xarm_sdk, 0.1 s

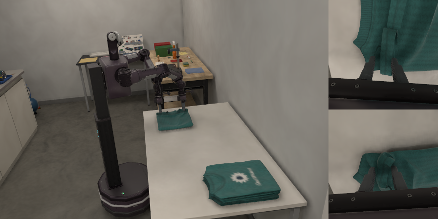R 570 -57 44, -4 -17 -99, -26 -95 17, 34. L 381 7 40, -4 -17 -98, -25 -95 17, 34. Base. Camera -292 -2077 1048, 29 86 -41, 93 -35 -7
right.set_servo_cartesian([570.1, -56.9, 43.7, 170.2, -0.4, -15.0])
right.set_gripper_position(262)
left.set_servo_cartesian([380.7, 6.9, 40.0, 170.1, -0.1, -14.9])
left.set_gripper_position(260)
base.move(0.0, 0.0, 0.0)

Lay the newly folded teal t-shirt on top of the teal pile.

right.set_servo_cartesian([572.5, -44.9, 42.9, 174.3, -0.3, -15.0])
left.set_servo_cartesian([383.5, 19.5, 39.5, 174.1, 0.0, -15.0])
base.move(0.0, 0.2, 0.0)
